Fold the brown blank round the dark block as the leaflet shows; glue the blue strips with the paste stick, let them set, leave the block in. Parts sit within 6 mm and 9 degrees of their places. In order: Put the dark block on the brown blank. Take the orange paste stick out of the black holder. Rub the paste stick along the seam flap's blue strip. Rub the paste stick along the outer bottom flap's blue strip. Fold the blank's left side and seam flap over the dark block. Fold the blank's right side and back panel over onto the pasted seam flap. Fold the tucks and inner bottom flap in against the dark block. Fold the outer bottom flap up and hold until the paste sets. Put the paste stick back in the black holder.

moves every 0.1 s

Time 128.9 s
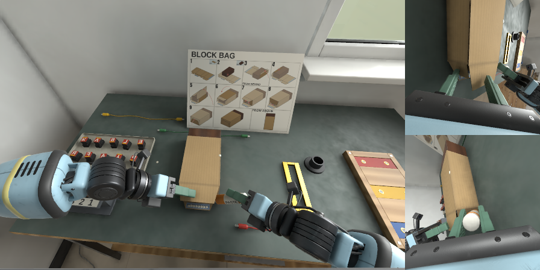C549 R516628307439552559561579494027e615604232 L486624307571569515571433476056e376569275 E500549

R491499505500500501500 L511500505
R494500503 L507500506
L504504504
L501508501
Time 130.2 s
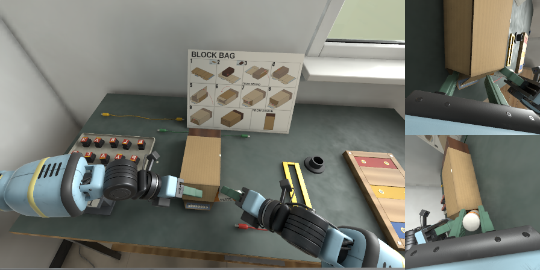C549 R513628308439552559561579494027e612606234 L489630309571569515570433476056e380573277 E500549

R508499499
R516498497 L499500500
R518497492 L495500500
R516494488 L490500501
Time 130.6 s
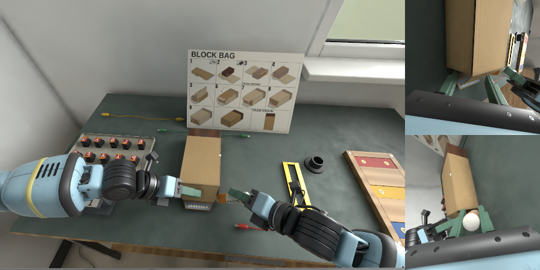C549 R519627306438552559561579494027e617602232 L488630309571569515570433476056e379573276 E500549

R511489482 L487500502e492490497
R504485478 L487500501e492490497
R489483483 L489500501e493494496
R475484494 L492500500
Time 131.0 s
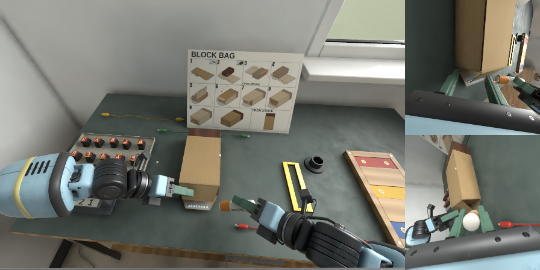C549 R518620299439552560561579494027e620600227 L483630310571569515570433476056e375570275 E500549

R472488511 L496500501
R477494524
R484501519
R490507508e490505509 L499499499
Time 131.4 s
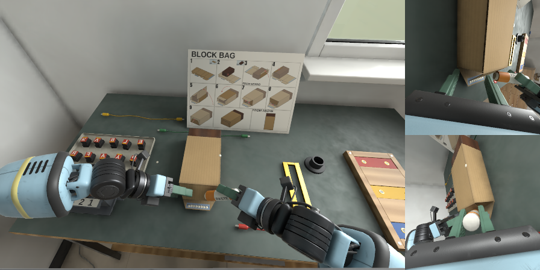C549 R509619305439552559561579494027e609608235 L482630310571569515570433476056e375569274 E500549

R497507503 L494494495
R501504504 L489488491499498500500
R503503505 L491487491497491499500
R504502504 L497490493496485499500
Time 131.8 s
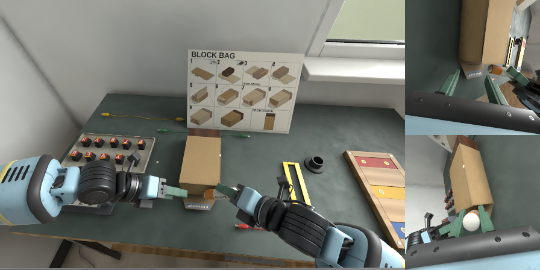C549 R510621307439552559561579494027e609608237 L479625307570569519572432484056e371568270 E500549

R507499503 L502493494495483499500
R510497502 L504494496494482499500
R511495501 L505495497494482499500
R510494500 L505496497494482499500
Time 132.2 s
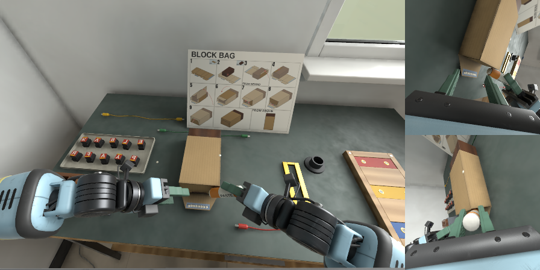C549 R514620308438552559561579494027e612605237 L480623305564570531572431508056e371575266 E500549

R507496500 L505496497494482500500
L505496497494482500500
L505496498495482499500e512515502
L505497498495482499500e513515503
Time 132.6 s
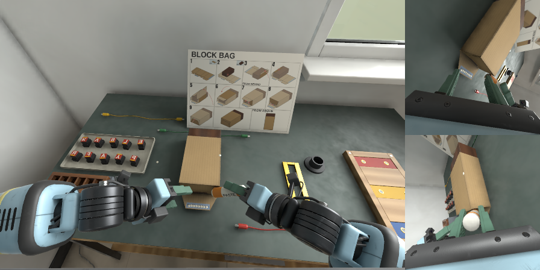C549 R515619308438552559561579494027e614604237 L482621304555573541566432533056e376582266 E500549

L505497497494482499500e515516504
L504497497494482499500e517517505
L504496497495482500500e519517505
L504496497495483500500e520516505
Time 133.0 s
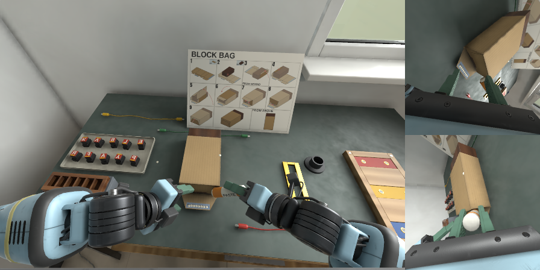C549 R515619308438552559561579494027e614604237 L484620302544576548553435554056e383589268 E500549

L503498498497489499500e513509504
R500500500
L500500500500500500500
hold
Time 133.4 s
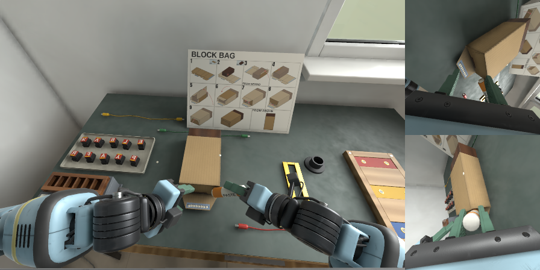C549 R515619308439552559561579494027e614604236 L485619302542576549549435559056e386591269 E500549

hold
L500505502500500500540
L501509505500500500540
L503513506500500501540
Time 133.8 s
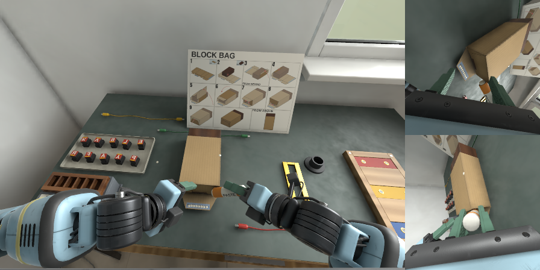C549 R515619308439552559561579494027e614604237 L485622303541576549549436559083e386592269 E500549

L505514507500500500534
L505514507
L505512506
L504511505
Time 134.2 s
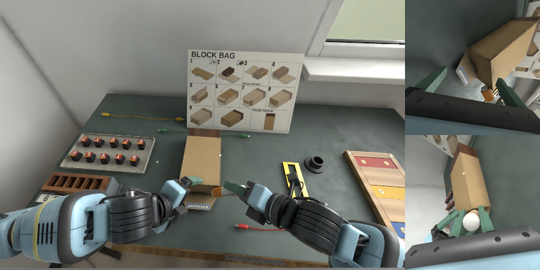C549 R515619308438552559561579494027e614604236 L487628306541577549549436559110e388594268 E500549

L503509504
L502505502
hold
hold
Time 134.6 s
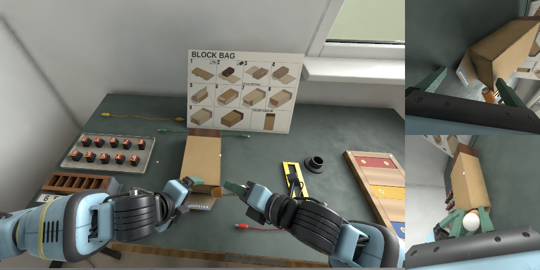C549 R515619308439552559561579494027e614604237 L488629307540577549550437559109e389595269 E500549

hold
hold
hold
hold
L503502504
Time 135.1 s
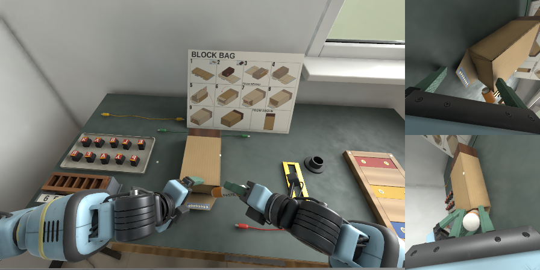C549 R515619308439552559561579494027e614604237 L488629307540577549550437559109e389595269 E500549

L505500506
L506500508
L506500508
L505500507501499499500
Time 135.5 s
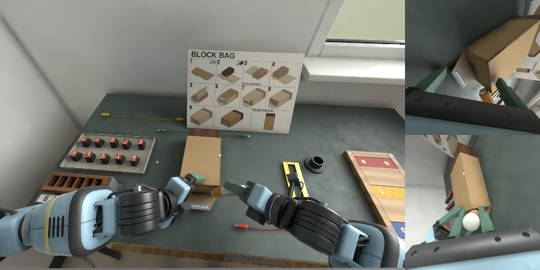C549 R515619308438552559561579494027e614604237 L489628309540577549549437560110e391595270 E500549

L505500506
L504498504
L504497504
L503495504e502496506
